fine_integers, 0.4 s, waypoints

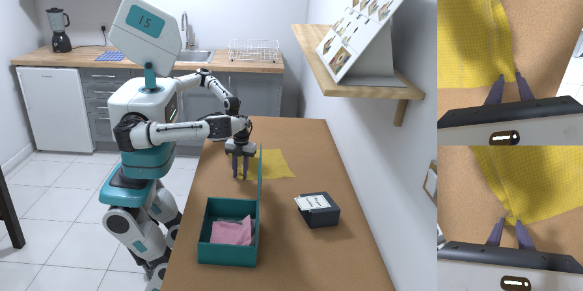R 426 48 814, 1 0 -100, 96 -27 1, 34. L 371 271 814, 0 0 -100, -96 -28 0, 34. Base. Camera 464 -1293 1673, -9 88 -47, 99 10 0
42600,4845,81371,25017,18886,28,3369,37067,27097,81351,-25088,18872,-17,3392,0,0,0

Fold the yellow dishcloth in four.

42481,4861,81071,25032,18937,-88,3349,36985,27037,81152,-25088,18871,-17,3096,-4,3,0
